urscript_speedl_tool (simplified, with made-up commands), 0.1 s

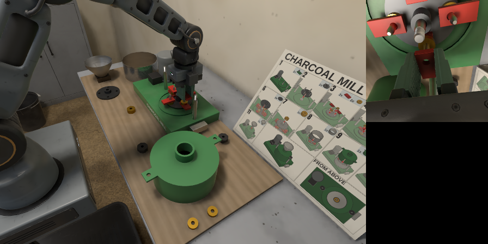R 10 400 584, 0 100 1, 85 -1 52, 22. Base. Camera 521, 0 67 74, 100 -1 0

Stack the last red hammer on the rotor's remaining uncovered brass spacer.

speedl(in_tool([-0.002, -0.001, 0.067, 0.00, 0.00, 0.00]), a=5)
rq_move(255)
set_base([0.000, 0.000, 0.00])
